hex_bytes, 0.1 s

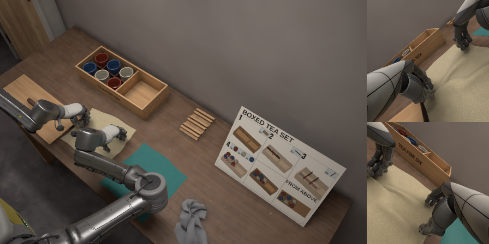R -332 1265 755, 0 100 1, 53 -1 85, 59, tips 12 14 134, 25 88 136, 6 88 136, -11 89 131. L -479 1266 861, 4 100 4, -70 6 -71, 2, tips 17 -43 134, 25 -61 135, 6 -61 135, -11 -61 132. Base. Camera 1300, -2 83 56, 100 2 0

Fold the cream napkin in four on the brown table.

80180E7FA8037FF8176E380080080080080080080080080080080080080A8008007DF8047EBC648008008008008008008007D68048007F4800800800800
